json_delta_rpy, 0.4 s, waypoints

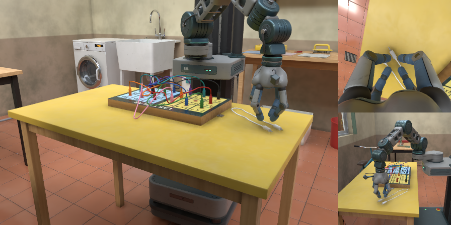R 505 420 51, 0 0 -100, -48 -88 0, 32, tips 0 -26 157, 25 0 157, 0 26 157, -26 0 157. Base. Camera 1447 556 349, -84 -44 -31, -46 89 -1

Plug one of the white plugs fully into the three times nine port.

{"arm": {"position": {"x": 17.8, "y": 5.9, "z": -21.8}, "rotation": {"roll": 0.2, "pitch": -0.4, "yaw": 0.0}, "thumb": {"thumb_x": 0.0, "thumb_y": -0.5, "thumb_z": -0.1}, "index": {"index_x": -0.1, "index_y": 0.0, "index_z": 0.4}, "middle": {"middle_x": 0.0, "middle_y": -0.3, "middle_z": -0.1}, "ring": {"ring_x": 0.3, "ring_y": 0.0, "ring_z": -0.1}}}
